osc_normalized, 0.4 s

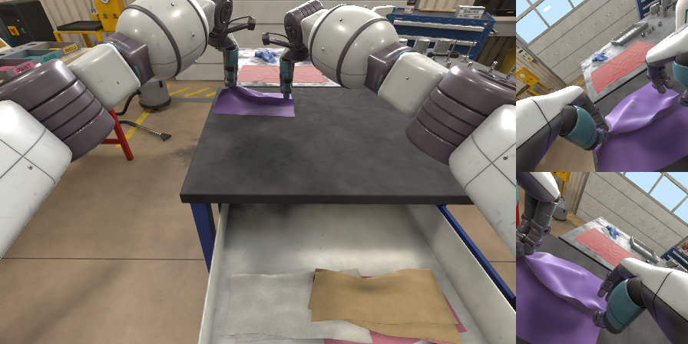R 1092 -98 910, 0 1 -100, 100 -2 0, 30, tips 21 33 153, 30 83 155, 6 83 154. L 1085 90 945, -1 0 -100, -100 2 1, 0, tips 22 -51 153, 29 -65 155, 7 -57 152. Base. Head 0 40. Camera 264 0 1235, 77 0 -64, 0 -100 0

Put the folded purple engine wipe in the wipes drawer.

[-0.006, -0.006, -0.041, 0.000, 0.000, 0.000, 0.49, 0.000, 0.000, 0.000, 0.000, 0.000, 0.000, 0.000, 0.000, 0.000, 0.000, 0.000, 0.000, 0.000, 0.000, 0.000, 1.00, 0.000, 0.000, 0.000, 0.000, 0.000, 0.000, 0.000, 0.000, 0.000, 0.000, 0.000, 0.000, 0.000, 0.000]
